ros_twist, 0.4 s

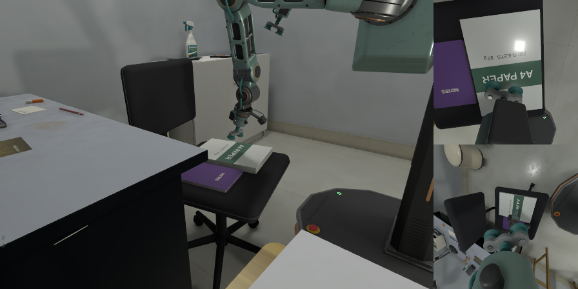R 457 16 950, 36 24 -90, -75 -50 -43, 40. L 512 184 565, 34 -4 -94, -15 -99 -1, 40. Camera -80 968 926, 62 -69 -37, -76 -65 -3

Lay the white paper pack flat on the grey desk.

right_twist: {linear: {x: 0.000, y: 0.000, z: 0.000}, angular: {x: 0.00, y: 0.00, z: 0.00}}
right_gripper: {position: 0.040}
left_twist: {linear: {x: 0.050, y: -0.009, z: -0.093}, angular: {x: 0.05, y: 0.33, z: 0.00}}
left_gripper: {position: 0.040}
